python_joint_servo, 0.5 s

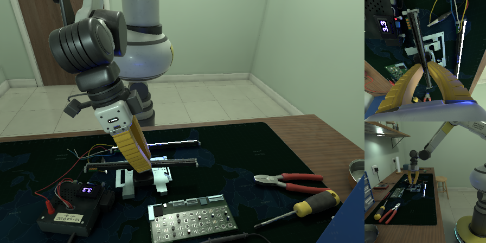R joints 101 64 138 20 90 -97, -13 -674 51, 33 -7 -94, 8 100 -5, 13. Torso joints 147. Camera -28 -1039 395, 21 82 -54, 98 -21 5
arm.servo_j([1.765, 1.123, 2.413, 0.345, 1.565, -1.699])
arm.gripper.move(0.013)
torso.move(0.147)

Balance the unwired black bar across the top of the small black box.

arm.servo_j([1.767, 1.132, 2.419, 0.344, 1.562, -1.693])
arm.gripper.move(0.003)
